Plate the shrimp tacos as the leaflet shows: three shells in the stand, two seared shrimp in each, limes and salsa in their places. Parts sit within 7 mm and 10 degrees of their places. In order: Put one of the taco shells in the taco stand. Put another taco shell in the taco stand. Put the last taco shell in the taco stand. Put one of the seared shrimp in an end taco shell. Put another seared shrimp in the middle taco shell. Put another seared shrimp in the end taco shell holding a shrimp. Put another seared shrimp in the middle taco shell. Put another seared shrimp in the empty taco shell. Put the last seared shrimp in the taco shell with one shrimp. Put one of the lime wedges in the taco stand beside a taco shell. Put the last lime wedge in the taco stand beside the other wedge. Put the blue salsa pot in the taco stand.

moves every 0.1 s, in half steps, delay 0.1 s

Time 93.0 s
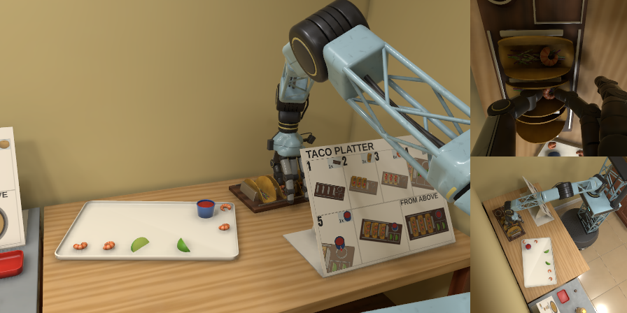C522 R546639546500600500539500408020t500477676i530595677m500520678r470594676e546518442

Rt500498500i500504498m500502500r500504498
Rt500499500
Rt500499500i500515492r500515492
Ri500518489r500519490
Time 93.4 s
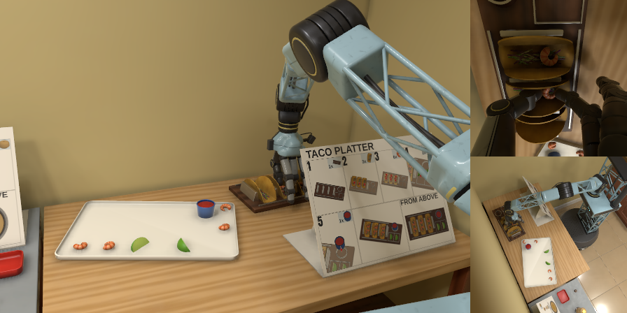C522 R546639546500600500539500408023t500476676i530600674m500522678r470600673e546518442

Ri500518489r500516491
Ri500515489r500515490
R500490500i500510492r500510492
R500472500i500506495
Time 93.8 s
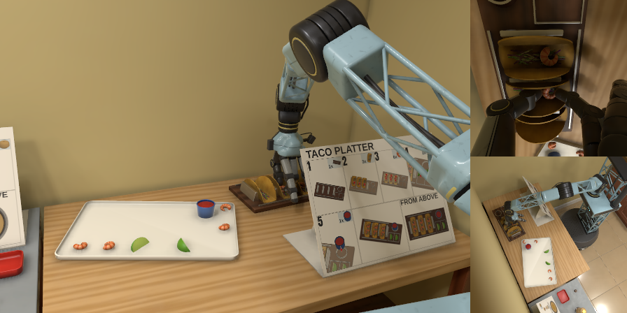C522 R546639546500600500539500408024t500475676i530620661m500522678r470619662e546518442

R499448497t500497500m500504500r500504496
R494430495500498500500t500494500m500506500r500502498
R473428482504494502500i500503497
R442444465508486502500
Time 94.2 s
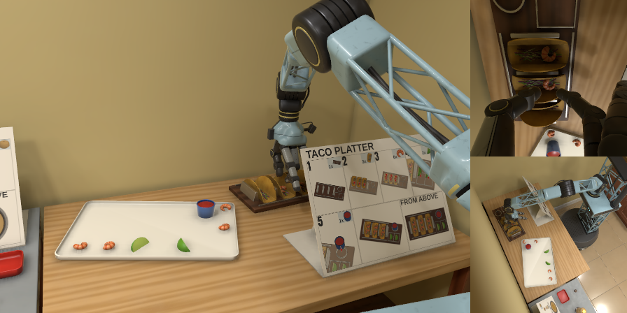C522 R545628545500600500540500408031t500472676i530623659m500526678r470624657e546514439

R413466446516474504500i500502498
R400484437522458505500i500504496
R401492435529448506500
R404496434533442506500i500504496
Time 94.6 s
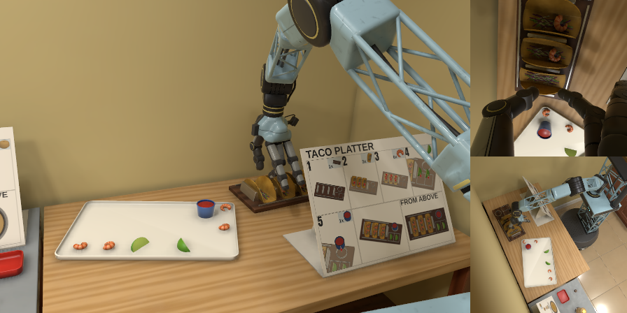C522 R528622535495599512558512420035t500470676i530622660m500528678r470624657e542501426

R403500436536440505500i500504496
R404500437537438503500
R403500436534438500500i500503497
R403500436530440498500
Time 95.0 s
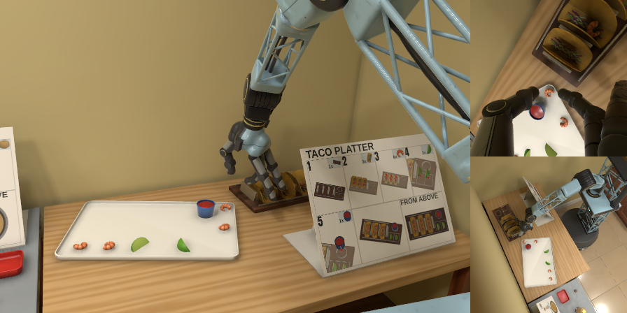C522 R505621521482593533587531462035t500470676i530622660m500528678r470624657e544485411

R400502437524440492500
R401502439520440488500
R397500437516440486500
R396500436513440484500i500503497
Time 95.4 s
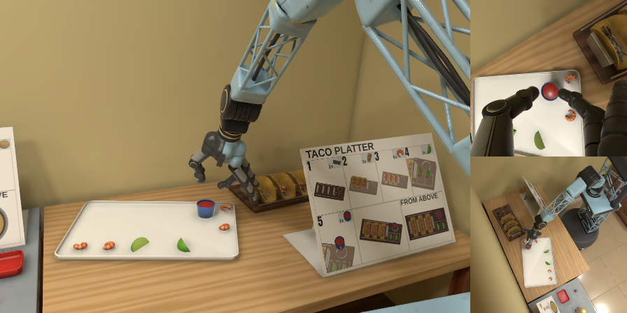C522 R488622510475589538596527501035t500470676i530621660m500528678r470624657e544482407

R397500437514440482500
R398500440514438482500
R399500438510438480500i500503497
R398498440505440478500
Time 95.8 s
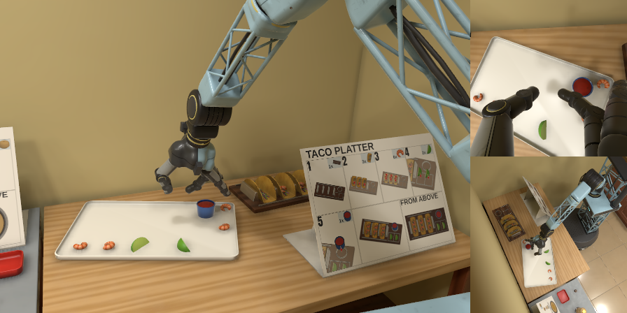C522 R467622497470589535589513543035t500470676i530620661m500528678r470624657e539483403

R398500440499440472500
R397500442494440468500i500503497
R400498445490440468500
R399498443487440468500i500503497
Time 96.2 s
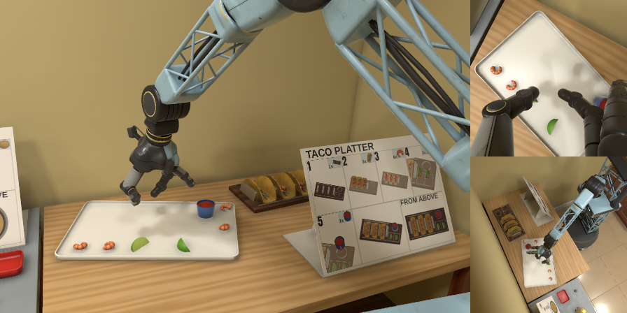C522 R446622485477595522564498576035t500470676i530618662m500528678r470624657e531489401

R402502446486442470500i500503497
R403506447485444472500i500503497
R408512447486450475500
R408522447488462480500i500505496
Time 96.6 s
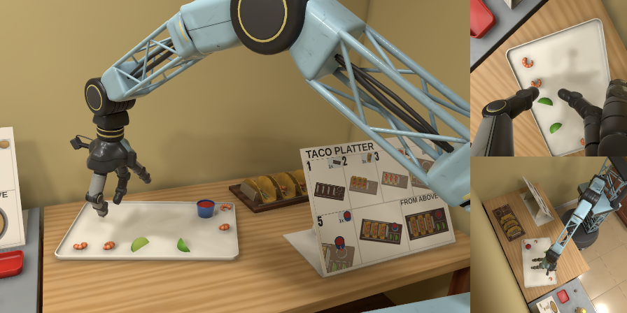C522 R427622474492599507528496596035t500470676i530616665m500528678r470624657e519504405

R418532450490474486500i500506495
R442538468495486493500
R470534484496494498500i500505496
R491518495i500505496
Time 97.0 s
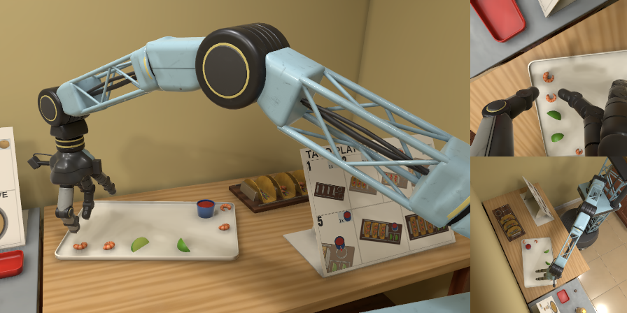C522 R413628465501600501512499599035t500470676i530618662m500528678r470624657e507524406

R498506499499500502500i500505496
R500502500i500503497
hold
Ri500502498
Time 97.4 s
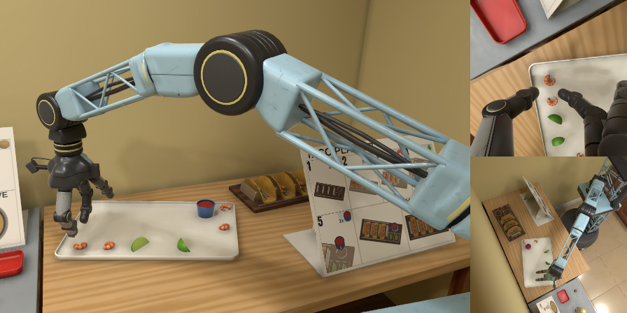C522 R412630465500600500511500599035t500470676i530623658m500528678r470624657e506527406

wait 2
R500506500
R499518502500498500500
R498536504500496500500
R497552505500494500500
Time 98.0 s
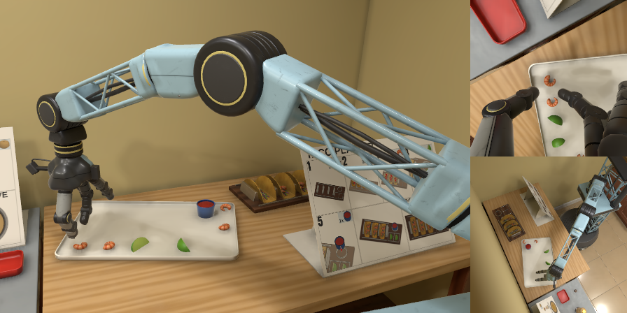C522 R412632465500600500511500599035t500470676i530625657m500528678r470624657e506528406

R497552505
R498540504
R499526502
R500518500
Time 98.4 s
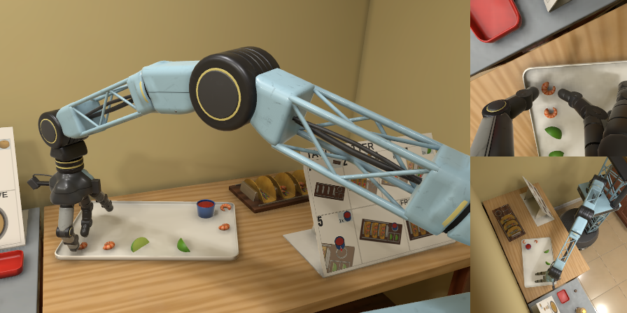C522 R411642466500600500508500600035t500470676i530625657m500528678r470624657e504535408

R500512500
hold
Rt500501500
Rt500504500m500496500
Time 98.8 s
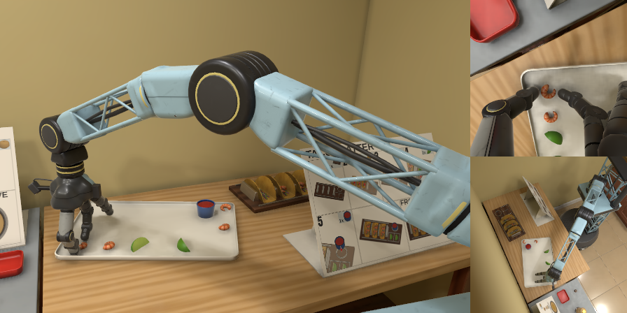C522 R411643466500600500509500600035t500470676i530625657m500528678r470624657e504535408

Rt500508500m500493500
Rt500511500m500490500
R502504501t500502499i500499500m500497499
Rt500505499i500495504m500493498r500495504
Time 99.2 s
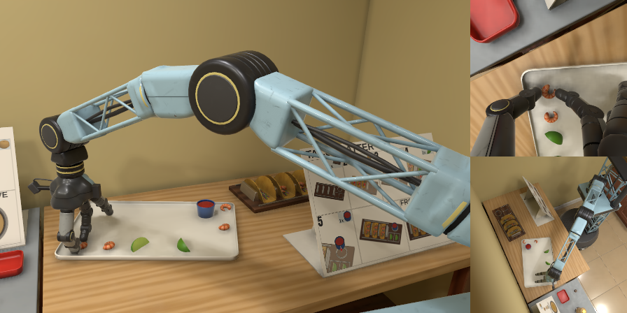C522 R411643466500600500508500600022t500476676i530624657m500522678r470624657e504535408

R502504501t500504498i500493506r500493506
Ri500493505r500492506
Ri500492506r500492506
Rt500504499i500492506m500494498r500492506
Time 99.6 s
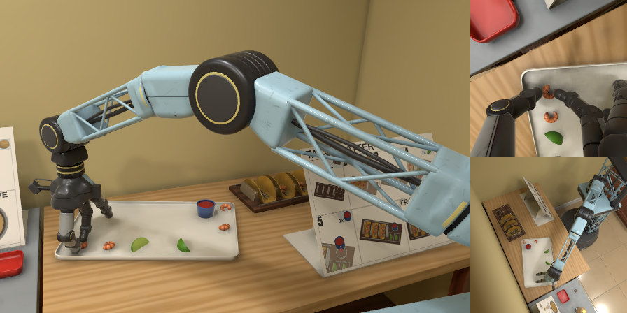C522 R411644466500600500509500600020t500477675i530617663m500520677r470617663e504535408

Ri500494504r500493505
Ri500493505r500492505
Ri500493505m500495499r500493505
R502502501
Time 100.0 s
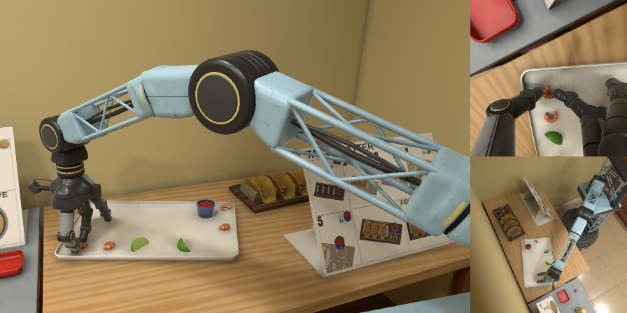C522 R411643466500600500509500600019t500477675i530608669m500519677r470607670e504535408

R502500501
R502496501
R502488501r500501499
R500474500
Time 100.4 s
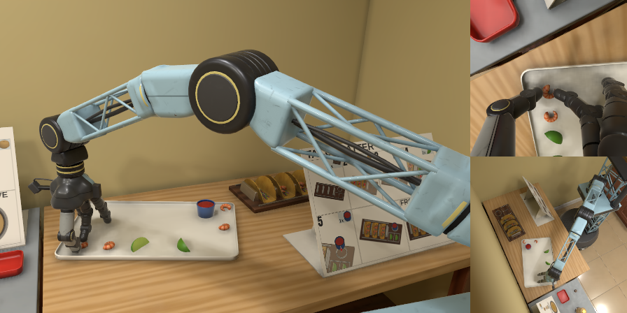C522 R411643466500600500509500600019t500477675i530605672m500519677r470605672e504535408

R505454503502500501500t500505499i500499500m500493498r500499500
R519426512503498504500i500497501r500496502
R535412523505496507500i500496502r500494503
R558422537510496512500i500494503m500492497r500494503
